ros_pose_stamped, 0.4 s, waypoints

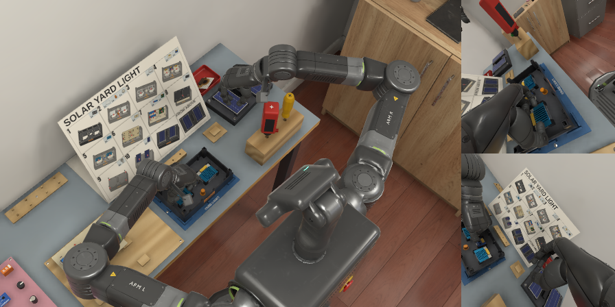R 447 -281 1045, 0 0 -100, 91 42 0, 13, tips 15 33 124, 24 60 126, 7 61 125, -10 40 66, -21 39 59. L 409 -44 855, -3 12 -99, -2 99 12, 21, tips 16 -21 107, 17 -70 108, 6 -45 63, -10 -43 56, -22 -41 51. Base. Camera -116 462 2347, 30 -41 -86, -73 -68 6
right_pose: {position: {x: 0.4469, y: -0.2812, z: 1.0453}, orientation: {x: -0.539, y: -0.842, z: -0.001, w: 0.000}}
right_gripper: {position: 0.0129}
right_thumb: {thumb_x: 0.0151, thumb_y: 0.0327, thumb_z: 0.1245}
right_index: {index_x: 0.0239, index_y: 0.0604, index_z: 0.1258}
right_middle: {middle_x: 0.0066, middle_y: 0.0609, middle_z: 0.1251}
right_ring: {ring_x: -0.0097, ring_y: 0.0405, ring_z: 0.0658}
right_little: {little_x: -0.0213, little_y: 0.0393, little_z: 0.0594}
left_pose: {position: {x: 0.4095, y: -0.0441, z: 0.8548}, orientation: {x: 0.011, y: -0.998, z: -0.060, w: 0.013}}
left_gripper: {position: 0.0212}
left_thumb: {thumb_x: 0.0156, thumb_y: -0.0213, thumb_z: 0.1070}
left_index: {index_x: 0.0172, index_y: -0.0699, index_z: 0.1080}
left_middle: {middle_x: 0.0063, middle_y: -0.0451, middle_z: 0.0627}
left_ring: {ring_x: -0.0104, ring_y: -0.0431, ring_z: 0.0560}
left_little: {little_x: -0.0218, little_y: -0.0415, little_z: 0.0513}
base: {forward: 0.0000, left: 0.0000, turn_left: 0.000}

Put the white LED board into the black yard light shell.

right_pose: {position: {x: 0.4468, y: -0.2814, z: 1.0452}, orientation: {x: -0.539, y: -0.842, z: -0.001, w: 0.001}}
right_gripper: {position: 0.0134}
right_thumb: {thumb_x: 0.0153, thumb_y: 0.0321, thumb_z: 0.1245}
right_middle: {middle_x: 0.0067, middle_y: 0.0607, middle_z: 0.1251}
right_ring: {ring_x: -0.0097, ring_y: 0.0405, ring_z: 0.0660}
right_little: {little_x: -0.0212, little_y: 0.0393, little_z: 0.0593}
left_pose: {position: {x: 0.4138, y: -0.0252, z: 0.9077}, orientation: {x: 0.011, y: -0.998, z: -0.060, w: 0.014}}
left_gripper: {position: 0.0198}
left_thumb: {thumb_x: 0.0161, thumb_y: -0.0227, thumb_z: 0.1070}
left_index: {index_x: 0.0162, index_y: -0.0709, index_z: 0.1080}
left_middle: {middle_x: 0.0063, middle_y: -0.0431, middle_z: 0.0725}
left_ring: {ring_x: -0.0104, ring_y: -0.0419, ring_z: 0.0613}
left_little: {little_x: -0.0211, little_y: -0.0396, little_z: 0.0575}
base: {forward: -0.0002, left: 0.0001, turn_left: 0.000}
